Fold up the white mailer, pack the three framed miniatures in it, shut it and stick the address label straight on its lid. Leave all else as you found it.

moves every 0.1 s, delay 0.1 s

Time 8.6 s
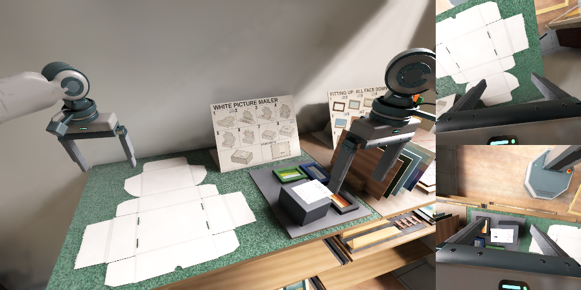C532 R586587341500600500404500471128e650518284 L418596367500599512401502486128e369540291

L483503480490488499500
L488502484493491499500
L492501489495495500500
hold
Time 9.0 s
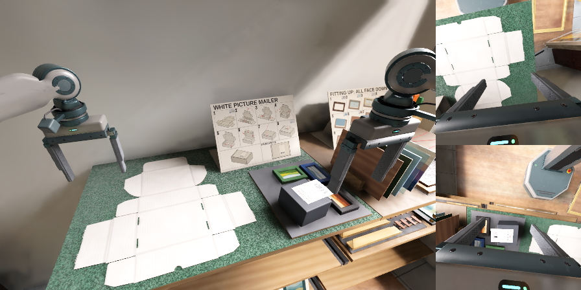C532 R586587341500600500404500471128e650518284 L413597361500600502404501473128e368541289

L498500497499499500500
hold
hold
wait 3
L499499498
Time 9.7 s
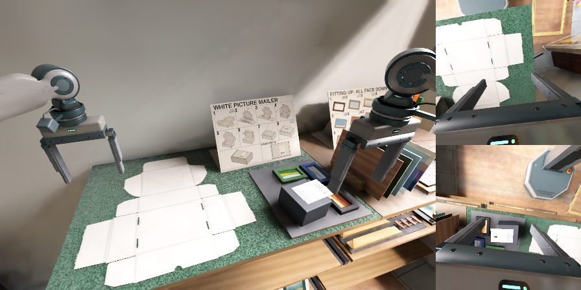C532 R586587341500600500404500471128e650518284 L412597360500600500404500472128e367541289

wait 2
L499500498
R498500499500501501500
R496501499500502502500
R493502498500504504500
R490503498500506506500e502505500
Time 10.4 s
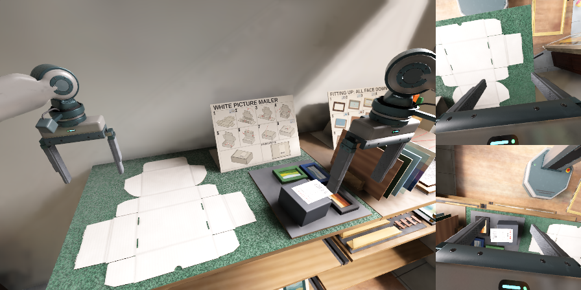C532 R585587341498600500404498472128e650518284 L412597360500600500404500472128e367541289

R486504498500508508500e503507499
R483505498499511510500e504508498
R479505498499513513500e504511498
R475505499498515515500e506514498
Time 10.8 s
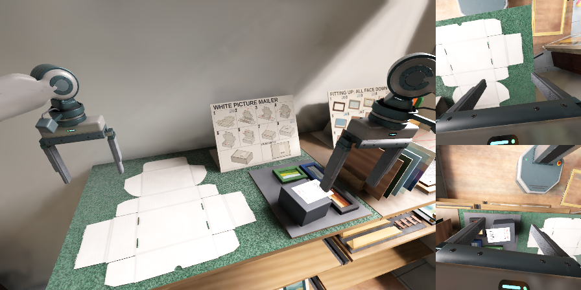C532 R581589341490599500402490481128e651521283 L412597360500600500404500472128e367541289

R471504500497517517500e507517499
R468503500496519519500e507520499
R464501501494521521500e507522500
R461498502493522523500e508525499
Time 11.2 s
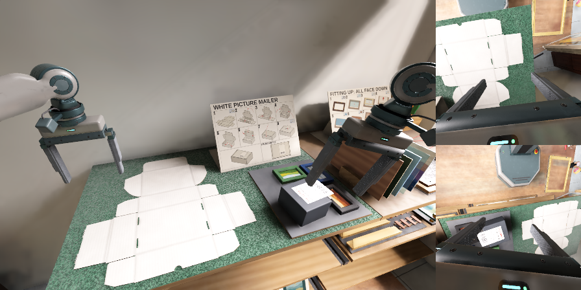C532 R572590341471596500404471501128e653526283 L412597360500600500404500472128e367541289

R458495503491524525500e507528501
R456491504489526526500e507530501
R454488506486527528500e507533502
R453483508483528530500
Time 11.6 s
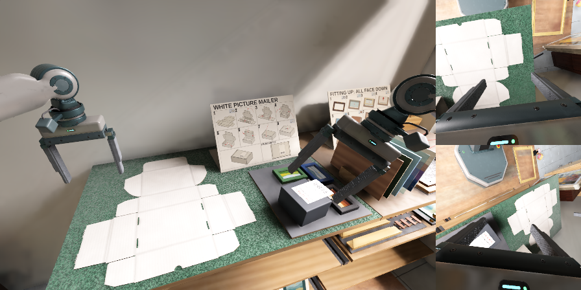C532 R561589342450587502416451525128e656534282 L412597360500600500404500472128e367541289

R452479510480528532500
R453474512477528533500e503539507
R454469515473528534500e501541510
R456465518470527535500e500544513
